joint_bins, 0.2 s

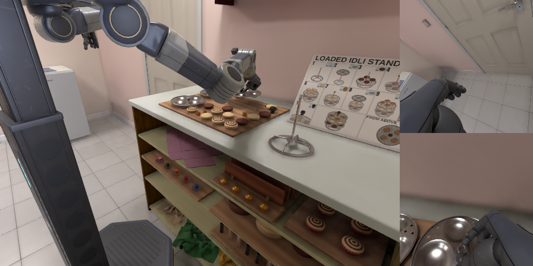R joints 33 60 -58 57 48 -50 43, 722 -214 965, 17 47 -87, 94 -35 0, 5, tips 15 32 124, 16 60 125, 6 44 64, -10 41 57, -21 40 52. L joints 0 103 70 111 -73 -93 -72, 336 505 1166, 0 0 -100, -79 -61 0, 96, tips 15 12 123, 21 -106 124, 4 -106 125, -13 -107 122, -28 -104 102. Torso joints 633. Base. Camera -237 -687 1230, 70 56 -44, 62 -78 -1

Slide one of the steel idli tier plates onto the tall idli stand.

144 132 124 162 116 104 158 0 128 128 128 128 128 128 128 129 127 127 129 127 128 128 128 128 128 127 128 127 128 128 255 128 128 128 128 128 128 128 128 128 128 128 128 128 128 128 127 128 128 128
